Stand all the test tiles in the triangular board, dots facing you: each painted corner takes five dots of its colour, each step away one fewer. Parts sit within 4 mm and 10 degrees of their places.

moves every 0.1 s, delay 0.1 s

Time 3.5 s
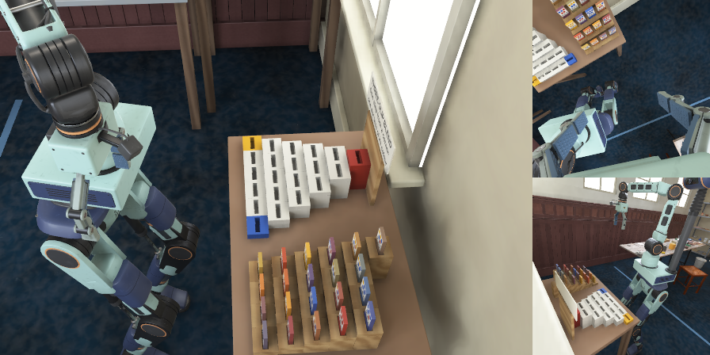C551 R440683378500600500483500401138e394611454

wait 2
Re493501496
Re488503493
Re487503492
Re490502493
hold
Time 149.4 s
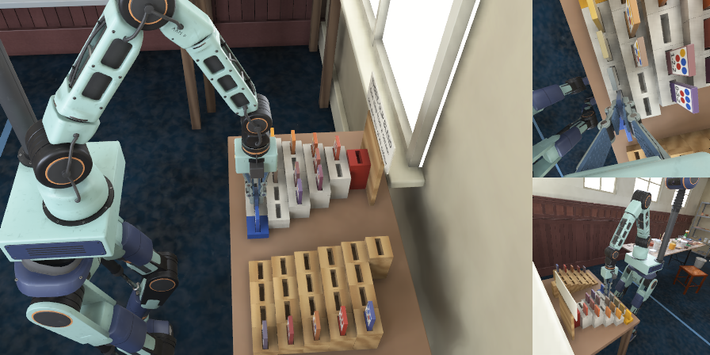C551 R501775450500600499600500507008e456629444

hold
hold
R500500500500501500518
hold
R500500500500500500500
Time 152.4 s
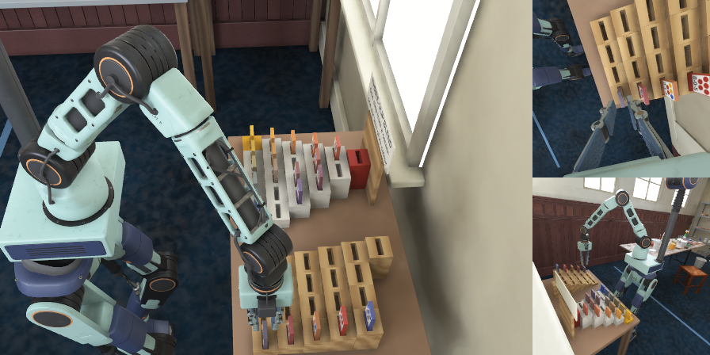C551 R506764361499600500600500506026e459631400

R500504501e502501500
Re500500501
R500500500
hold
hold
R500507500
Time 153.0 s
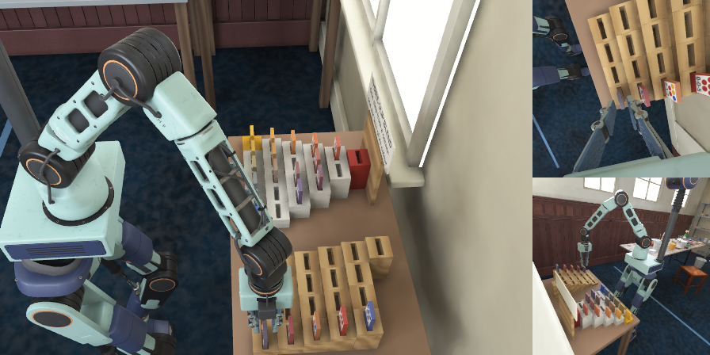C551 R506765361500600500600500506026e460631400

R500515501
R500520500
R500520500
R499515500
R499509500
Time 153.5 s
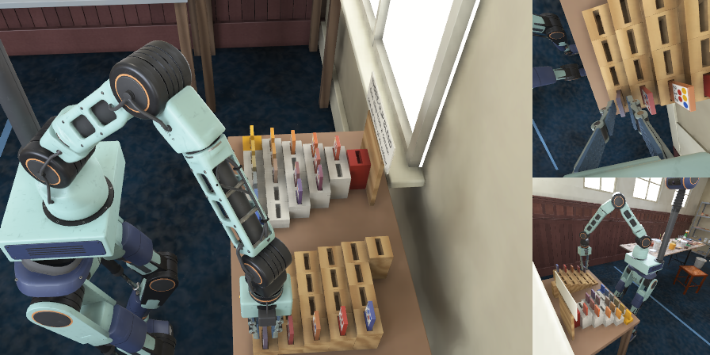C551 R506774361500600500600500506026e464635398

hold
hold
hold
R500500500500500500474
hold
hold
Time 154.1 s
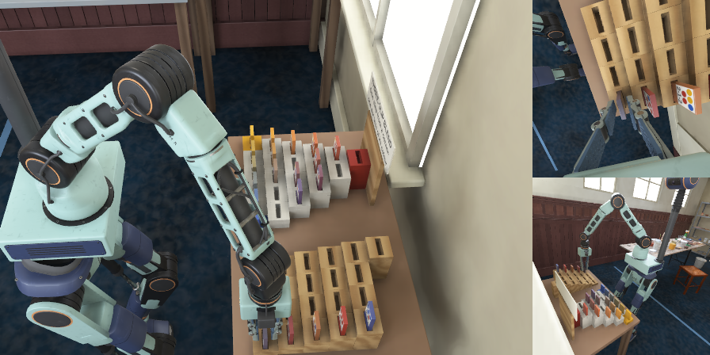C551 R505775361500600500600500506024e464636397

hold
hold
hold
R501496500
R500489500
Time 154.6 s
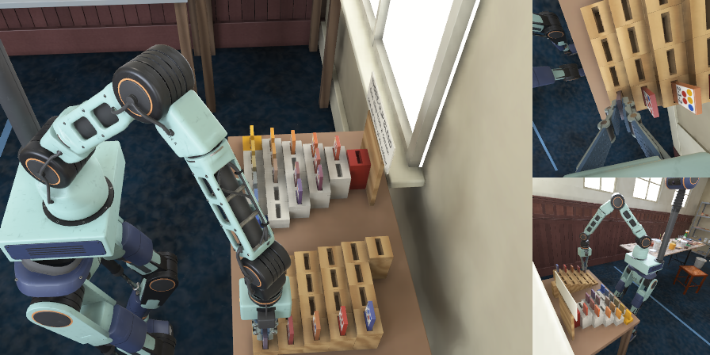C551 R505775361500600500600500506008e464636397

R500479500
R500469500
R501466508
R502471522500500500500
R503481536e489486526
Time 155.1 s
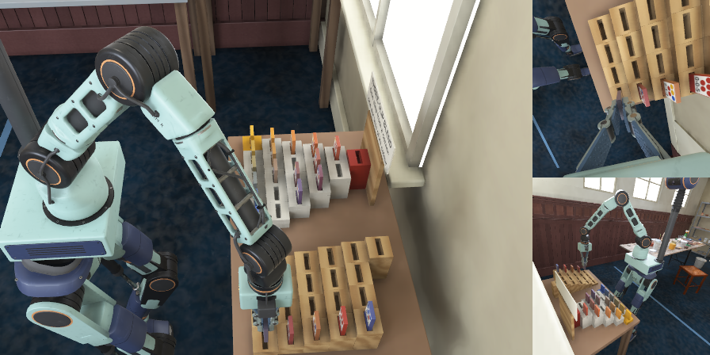C551 R506761364500600500600500506008e456627403

R505486546e491488529
R505490552
R505493554
R505494554
R505495554
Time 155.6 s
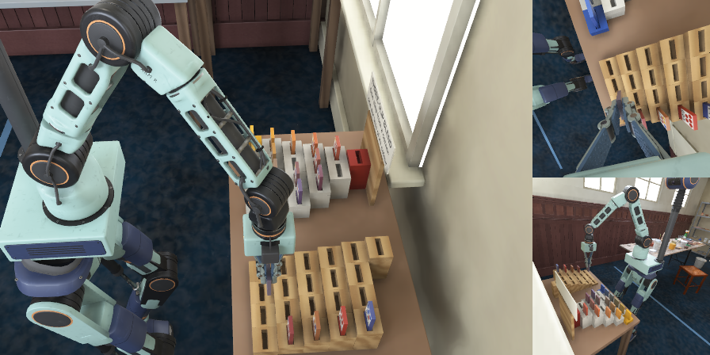C551 R508754393500600499600500506008e451622418

R505496553
R505497553
R505498554
R505498554e498501522
R506498554e500502523
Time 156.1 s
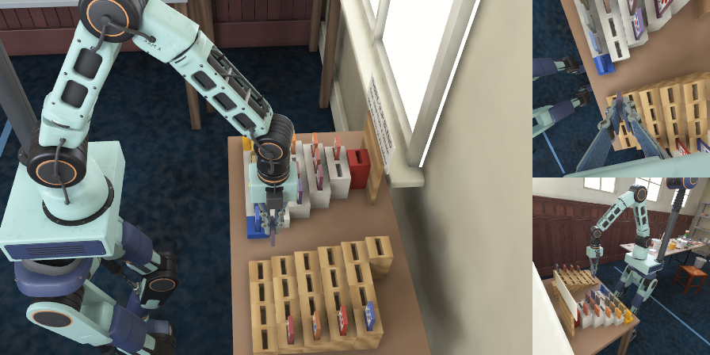C551 R510753419500600499600500506008e448621429

R506500553e501504521
R505502554e503505520
R505504553501500500500e505507521
R504508548
R504514539
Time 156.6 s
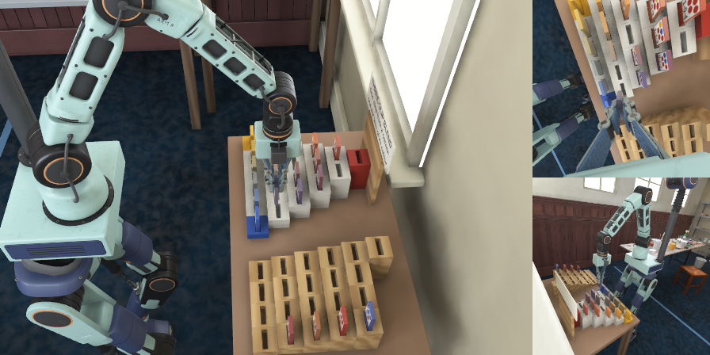C551 R513754449500600499600500506008e450624442

R503515524
R501515511
R500511503
R500506499
R500502499
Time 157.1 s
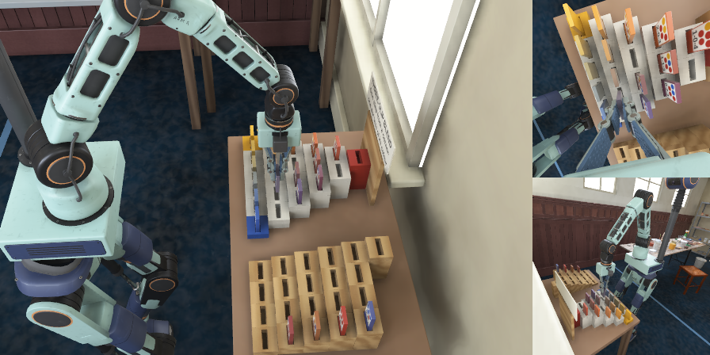C551 R514761458500600500600500506008e454628445

hold
R500500500
hold
hold
R500507500
R500514500
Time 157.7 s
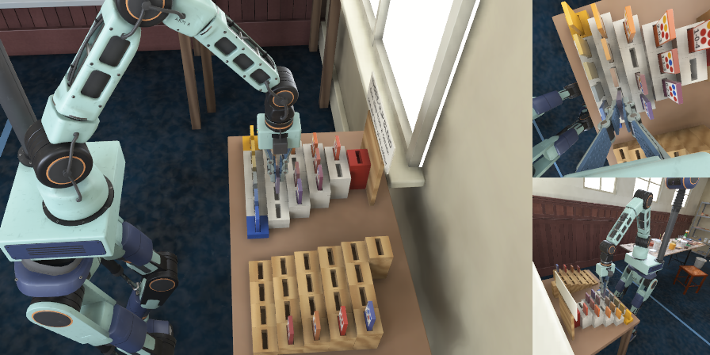C551 R514763458500600500600500506008e455629446

R500517500
R500517500
R500514500
R500510500
R500505500
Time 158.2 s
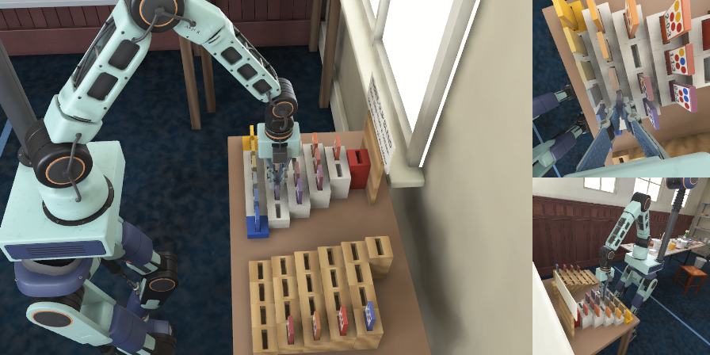C551 R514771458500600500600500506008e459632447

hold
R500501500
hold
R500501500500500500518
hold
hold
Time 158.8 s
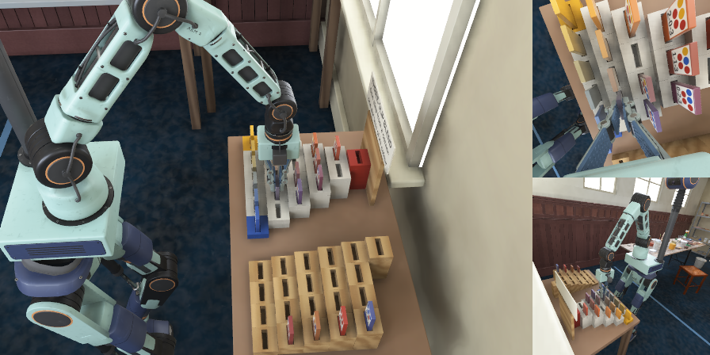C551 R514771458500600500600500506011e459633447

hold
R500499500
R500493500
R500486500
R500477499
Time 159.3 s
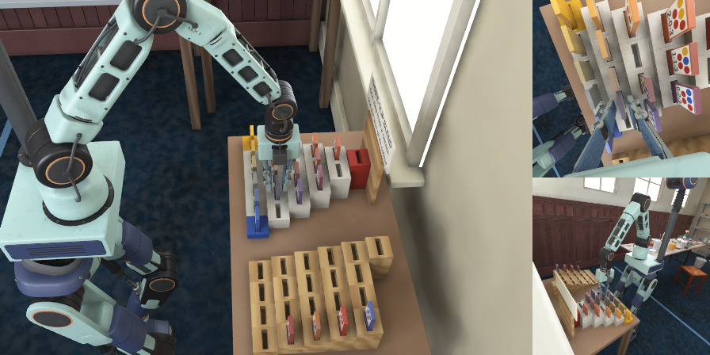C551 R514769458500600500600500506026e458631446

R500472494
R501474480
R501482465e491490484
R502488455e495492482
R502491450e498494479
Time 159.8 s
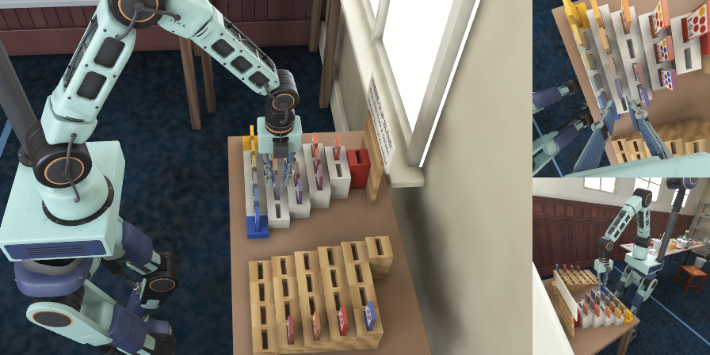C551 R514757444500600500600500506026e452625439

R503493448e500496478
R502495448
R502495448
R502496447
R503497448
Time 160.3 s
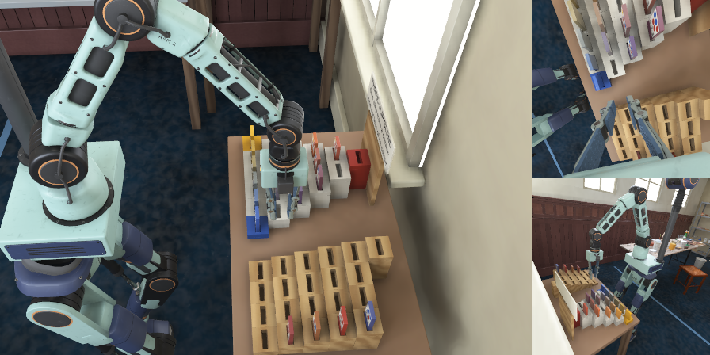C551 R516754418500600500600500506026e452623426

R503497448
R503497447
R502499448
R502500448e509507482
R502501448
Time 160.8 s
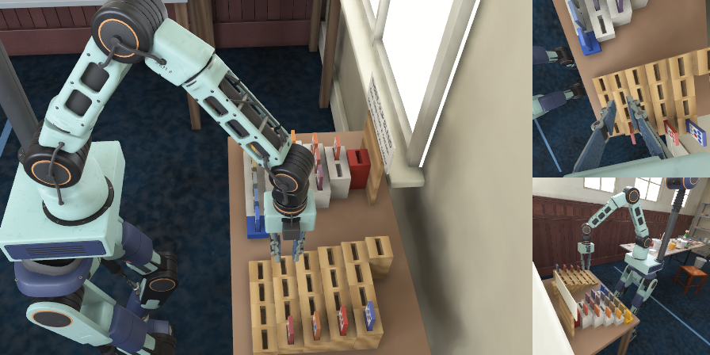C551 R517753390500600501600500506026e456626414

R503503449
R502506450
R502511459
R501515471
R501515485
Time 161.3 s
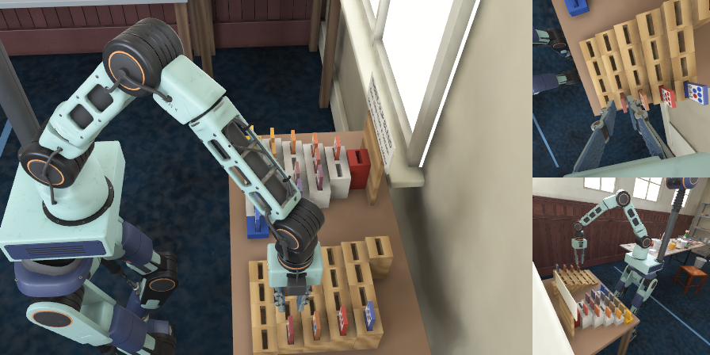C551 R519756364499600501600501506026e462632403

R501513495
R500508500
R500503500
R500501500
hold
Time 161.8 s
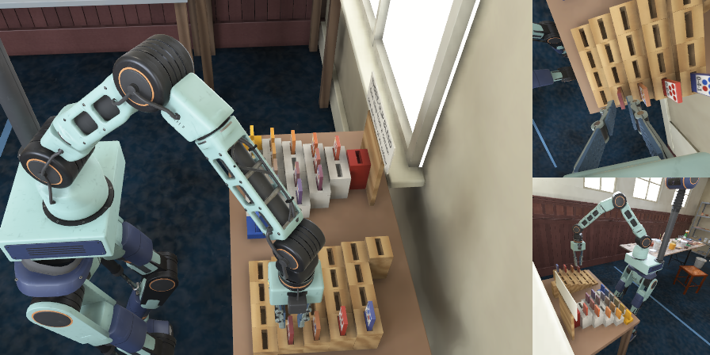C551 R519761362500600500600500506026e464634401

hold
hold
R500507500
R500514500
R500520500
R500521501
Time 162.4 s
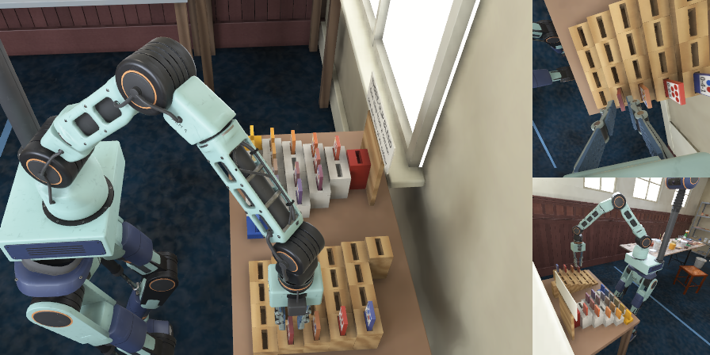C551 R519766362500600500600500506026e466637400

R500516500
R500509500
hold
hold
R500500500500500500474
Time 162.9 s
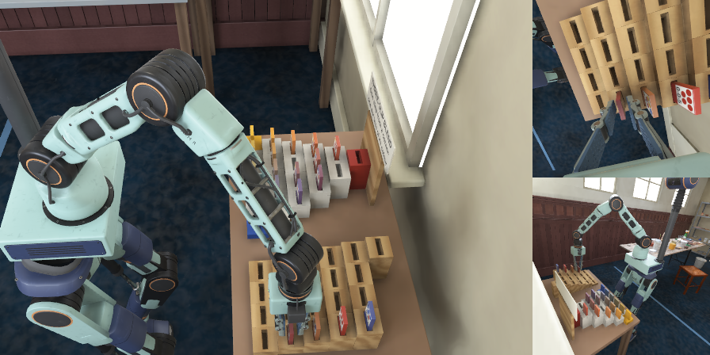C551 R519771362500600500600500506026e468639399

hold
hold
hold
hold
hold
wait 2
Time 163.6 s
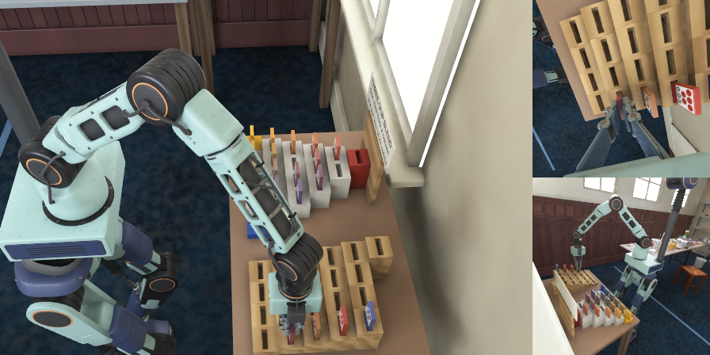C551 R519771362500600500600500506008e468639399

R500499500
R500493499e498496505
R500484499
R500473501
R501464503
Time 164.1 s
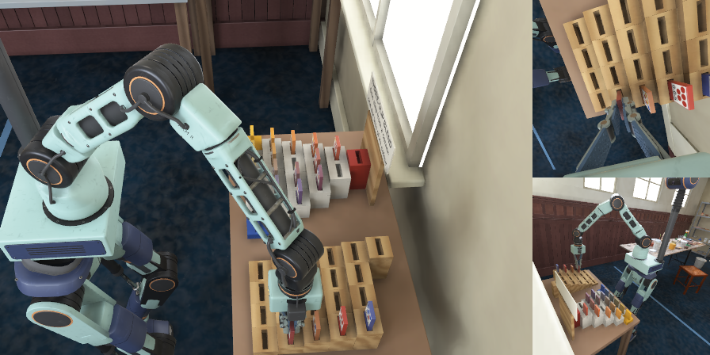C551 R519765362500600500600500506008e466636401

R504467515
R509474528
R514481540
R516485547
R518488550
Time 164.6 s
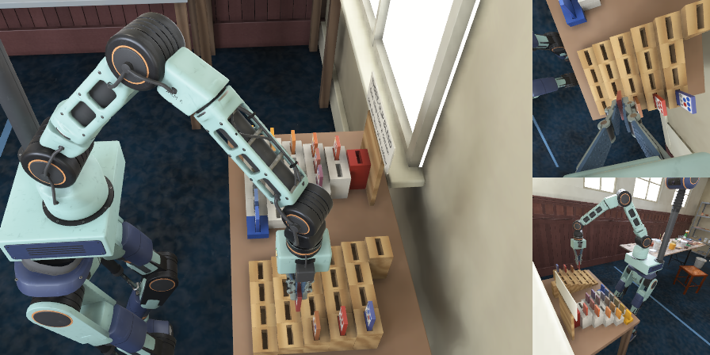C551 R525750381500600500600500506008e461629411

R518491551e500498526
R518492551
R517492552
R518492552
R518493551
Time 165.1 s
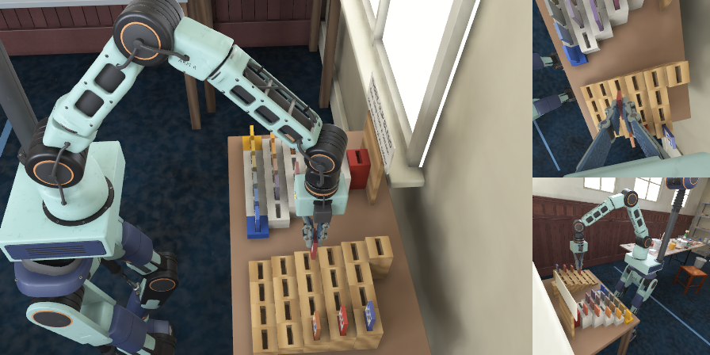C551 R534746407500600500600500506008e461629424

R518494550
R517495551
R517495552
R518495552e508511523
R519496552e509513524
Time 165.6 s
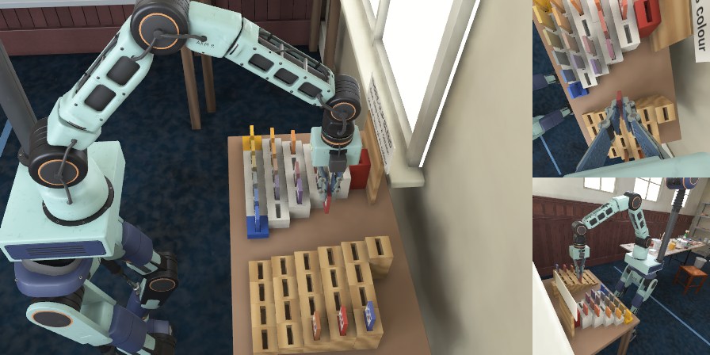C551 R544743438500600499600500506008e464634435

R518498550e510515522
R517500551
R517502550
R515507542
R512512534
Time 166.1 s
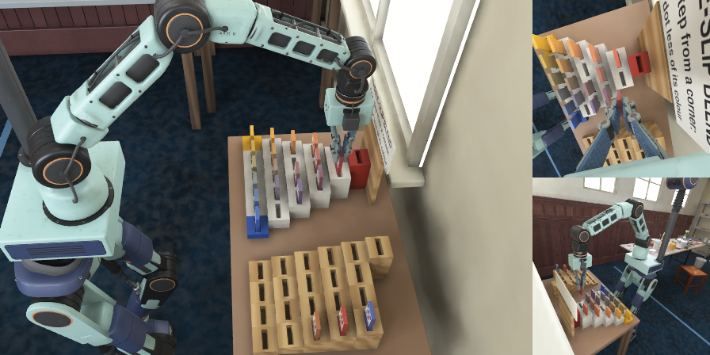C551 R552744462500600499600500506008e471644447

R507515518
R503514506
R501509500
R499505500
hold
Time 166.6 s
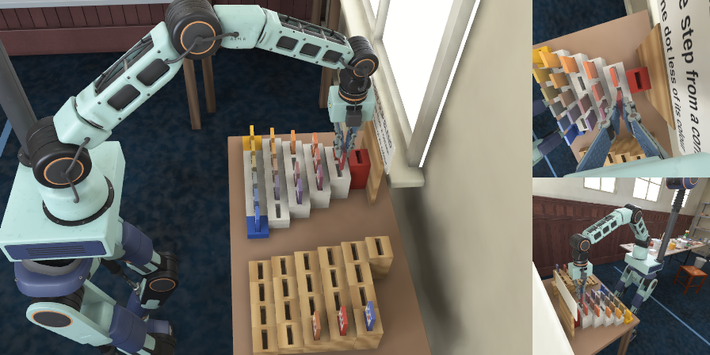C551 R554750467500600500600500506008e473648449

R500500500
hold
hold
R500506500500500499500
R499513501499500499500
R499518501499500499500
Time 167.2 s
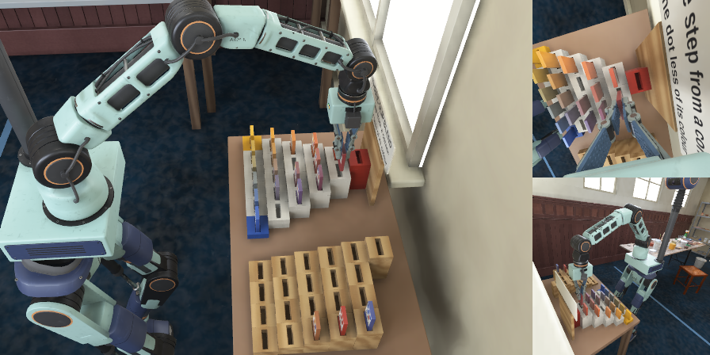C551 R553754468501600499600499506008e473649450

R500517500
R500514500
R500511500
R500506500
hold
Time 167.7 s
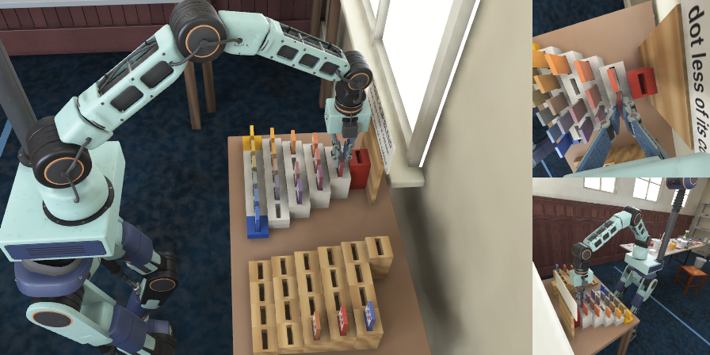C551 R553759468502600499600498506008e475651451

hold
R500501500500500500518
hold
hold
hold
hold
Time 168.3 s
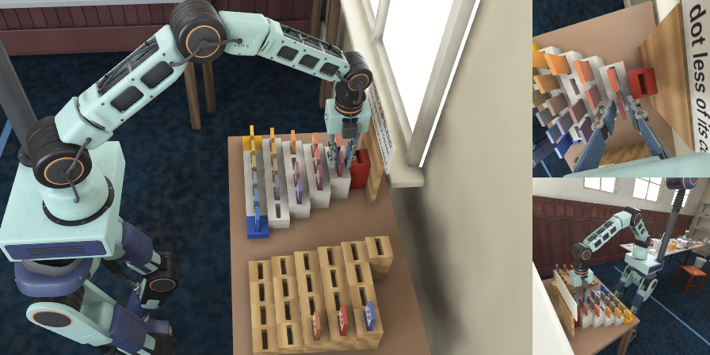C551 R553759468502600499600498506026e475651451

hold
R500497500
R500491500
R500482499
R500473498
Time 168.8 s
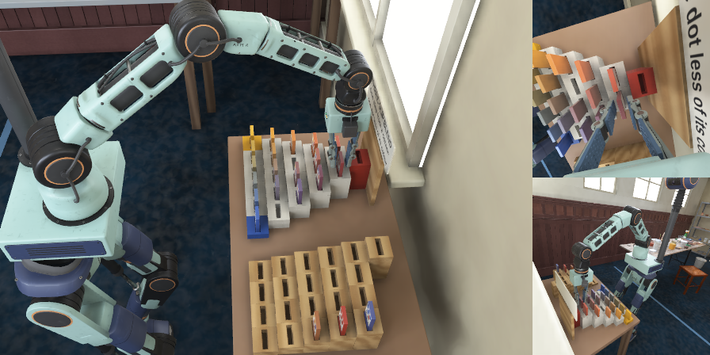C551 R553755467502600499600498506026e474649450

R498473488
R494479474e491483490
R491488460
R490493454
R489496449
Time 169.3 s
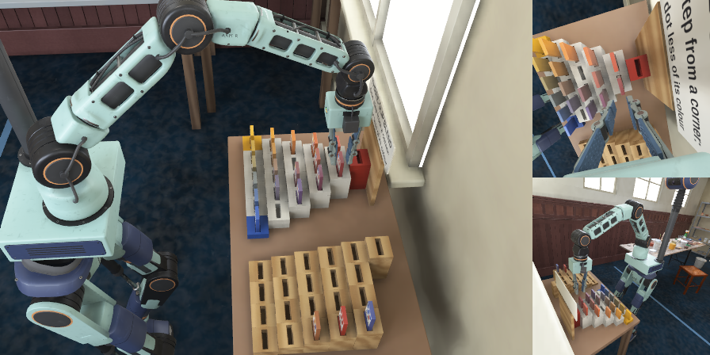C551 R551746455502600499600498506026e469640443

R489497449
R489499449
R489500448
R489500448500500501500e497494481
R489500449
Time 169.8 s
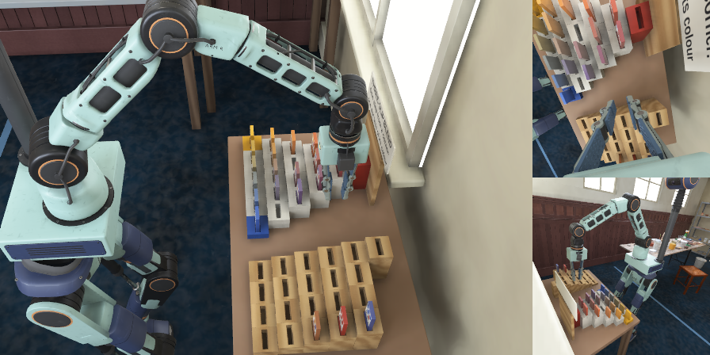C551 R545745423501600500600499506026e466634430

R489501450
R489501450
R489502449
R490502449
R490504449
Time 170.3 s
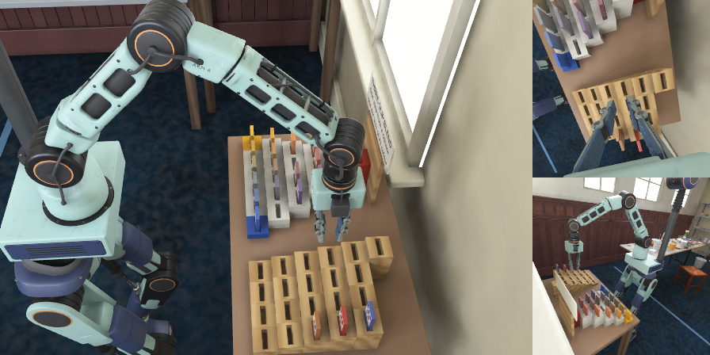C551 R540746398501600500600499506026e465632418

R489505449
R489507449
R490508451e505508479
R491512456500500501500e507510481
R493516466e507511483
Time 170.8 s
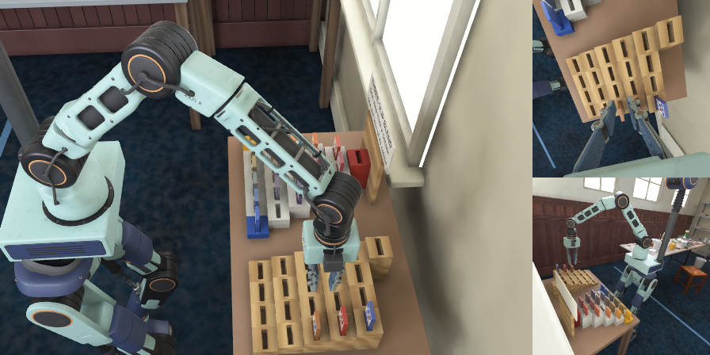C551 R534750369500600500600500506026e467636406

R495518478e506510488
R498515491
R500510498
R500506500
hold
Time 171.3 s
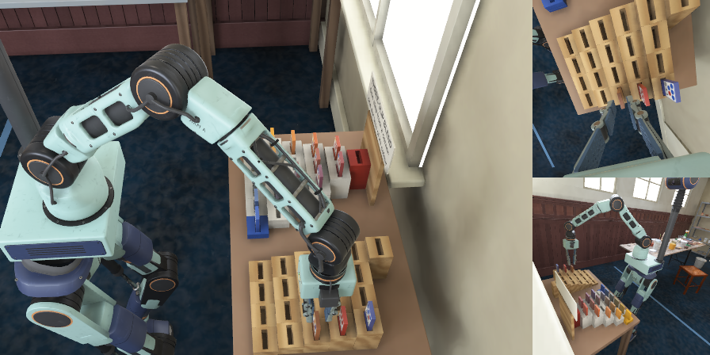C551 R533757363500600500600500506026e470640402

hold
hold
R500507500
R500515500
R500521500499500500500
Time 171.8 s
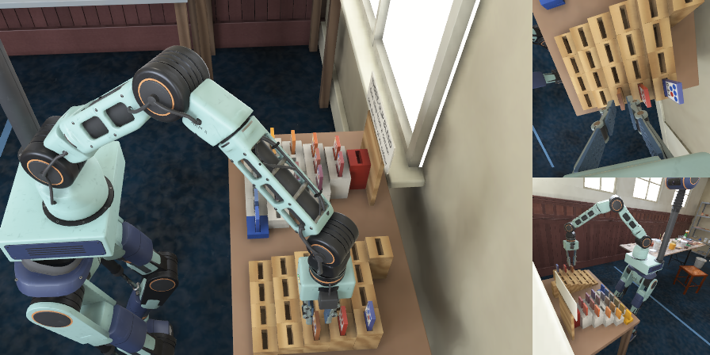C551 R532760363500600500600500506026e471641402

R500521500
R500515501
R500509500
R500504500
hold
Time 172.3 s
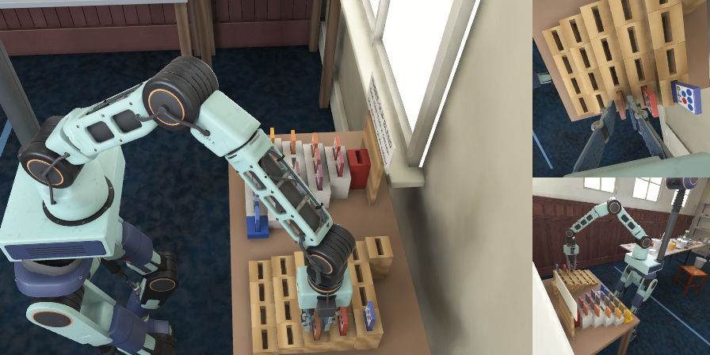C551 R532767363500600499600500506026e473644401

hold
R500500500500500500474
R500500500
hold
hold
hold
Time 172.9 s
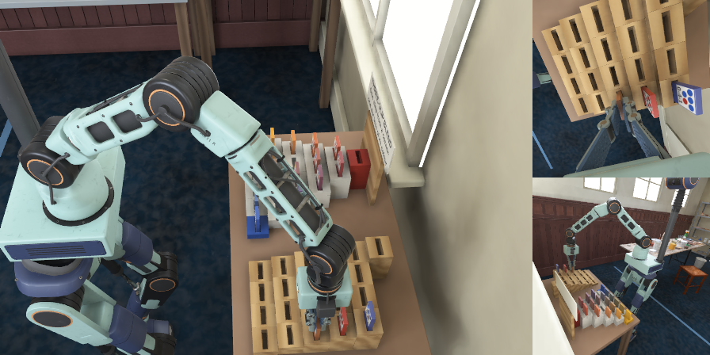C551 R532767363500600499600500506008e473644401

hold
R500498500
R500493500
R500485500
R500473500
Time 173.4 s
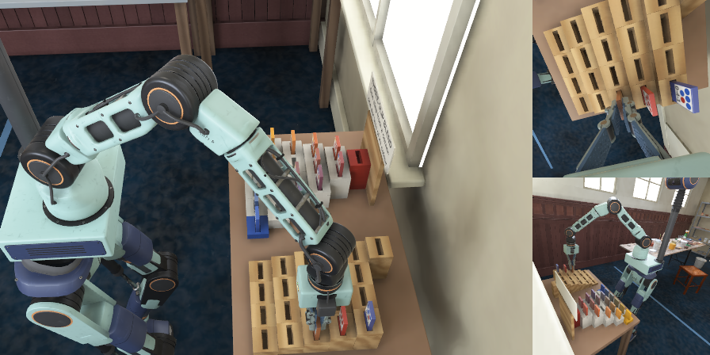C551 R532764363500600499600500506008e472642401

R500464503
R499467514
R499474528
R498481541e489484525
R498484549e489485528
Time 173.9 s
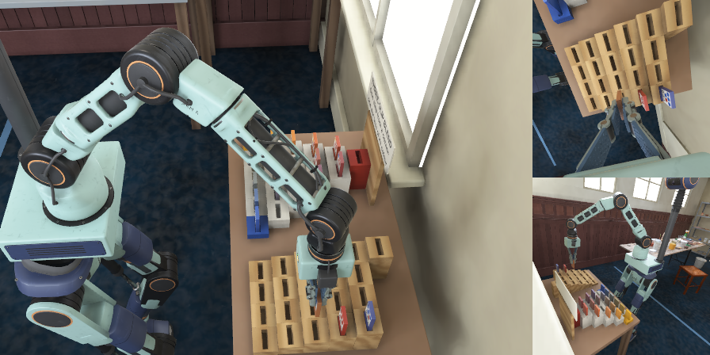C551 R532749374500600499600500506008e464633409

R498487552e488486526
R498489553e488488523
R498490554e488490522
R497491554e489492521
R497492554e490493520
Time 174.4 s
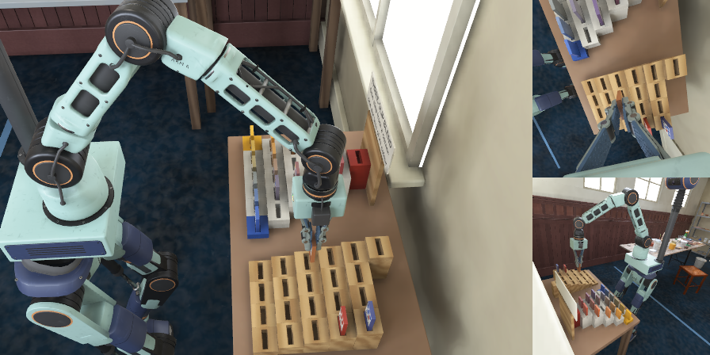C551 R530742406500600499600500506008e457626422

R498493553e491494519
R498494553e493496519
R498493554501499500500e493497519
R498494553
R498495553
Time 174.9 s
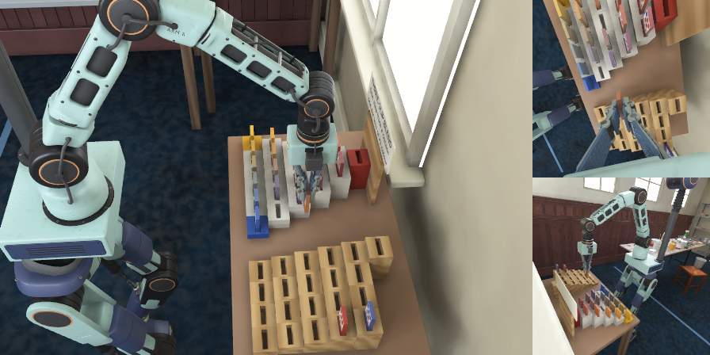C551 R529739435500600499600500507008e452624433

R497496554
R497497554
R498498554
R498500554
R498504552501500500500
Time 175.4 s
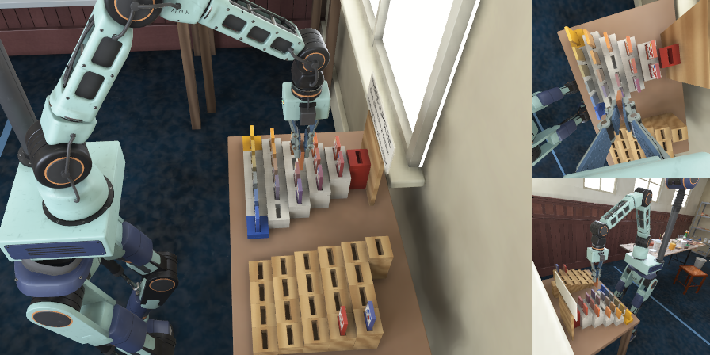C551 R527738462500600499600500507008e452626443

R498508548e504511523
R498517538
R499526525
R500533511
R500534503501500500500
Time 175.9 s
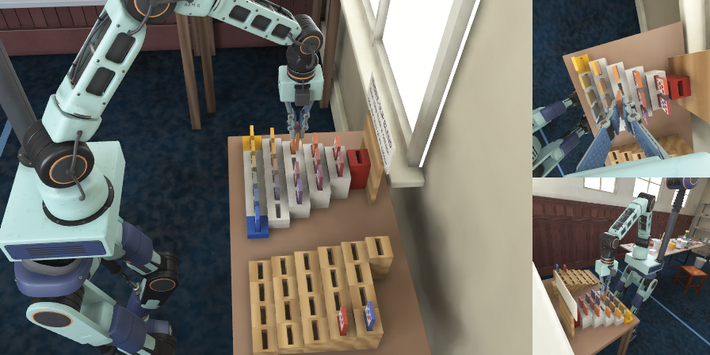C551 R526749480500600500600500507008e456633453

R500527500
R500518499
R500509499
hold
R500501500
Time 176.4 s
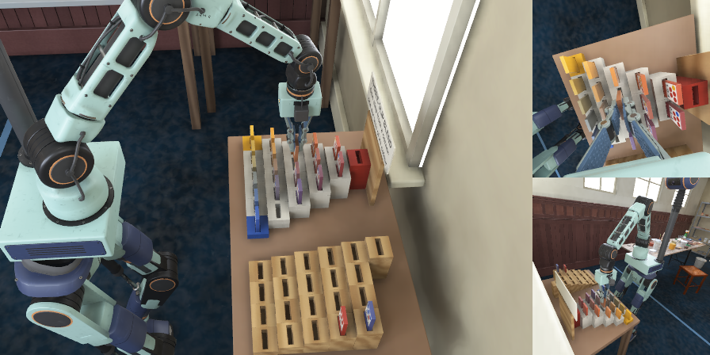C551 R526758480500600500600500507008e459636454

R500500500
hold
hold
R500506499
R499513499499501499500
R499518500
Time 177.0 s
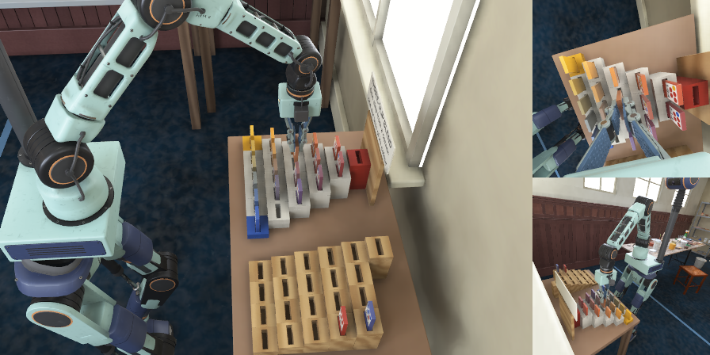C551 R526760479500600500600500507008e460637455

R500518500500500499500
R500515500
R500511499
R500506500
hold
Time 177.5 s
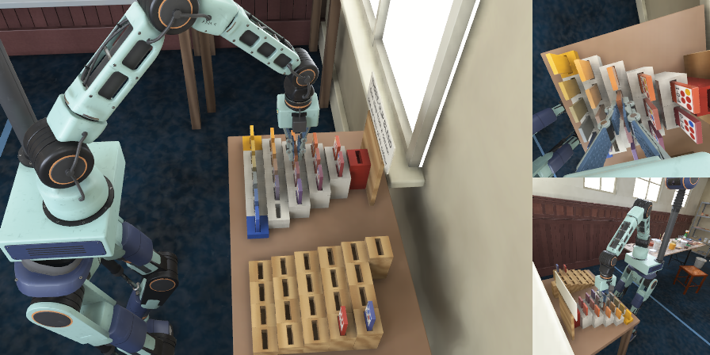C551 R526767479501600500600499506008e462640456

hold
R500500500500500500518
hold
hold
hold
